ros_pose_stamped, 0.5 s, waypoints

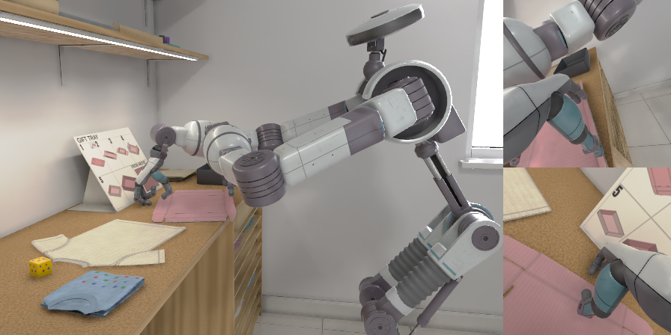R 911 -23 12, -36 -10 -93, 89 26 -37, 23, tips 24 28 134, 25 88 135, 8 55 93. L 650 -92 69, -8 -10 -99, -25 96 -8, 110, tips 21 7 154, 30 -123 155, 6 -123 155. Base. Camera 310 1510 428, 16 -97 -17, -99 -16 0
right_pose: {position: {x: 0.9114, y: -0.0230, z: 0.0124}, orientation: {x: -0.589, y: -0.786, z: 0.150, w: 0.117}}
right_gripper: {position: 0.0229}
right_thumb: {thumb_x: 0.0237, thumb_y: 0.0282, thumb_z: 0.1336}
right_index: {index_x: 0.0249, index_y: 0.0884, index_z: 0.1352}
right_middle: {middle_x: 0.0084, middle_y: 0.0547, middle_z: 0.0928}
left_pose: {position: {x: 0.6496, y: -0.0919, z: 0.0689}, orientation: {x: 0.126, y: -0.990, z: 0.047, w: 0.046}}
left_gripper: {position: 0.1098}
left_thumb: {thumb_x: 0.0214, thumb_y: 0.0072, thumb_z: 0.1536}
left_index: {index_x: 0.0300, index_y: -0.1231, index_z: 0.1547}
left_middle: {middle_x: 0.0056, middle_y: -0.1229, middle_z: 0.1545}
base: {forward: 0.0000, left: 0.0000, turn_left: 0.000}

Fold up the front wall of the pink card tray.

right_pose: {position: {x: 0.9113, y: -0.0231, z: 0.0123}, orientation: {x: -0.589, y: -0.786, z: 0.150, w: 0.117}}
right_gripper: {position: 0.0231}
right_thumb: {thumb_x: 0.0237, thumb_y: 0.0280, thumb_z: 0.1336}
right_index: {index_x: 0.0247, index_y: 0.0885, index_z: 0.1352}
right_middle: {middle_x: 0.0084, middle_y: 0.0543, middle_z: 0.0932}
left_pose: {position: {x: 0.6405, y: -0.0943, z: 0.0644}, orientation: {x: 0.127, y: -0.990, z: 0.047, w: 0.046}}
left_gripper: {position: 0.1097}
left_thumb: {thumb_x: 0.0215, thumb_y: 0.0071, thumb_z: 0.1537}
left_index: {index_x: 0.0300, index_y: -0.1237, index_z: 0.1550}
left_middle: {middle_x: 0.0053, middle_y: -0.1224, middle_z: 0.1547}
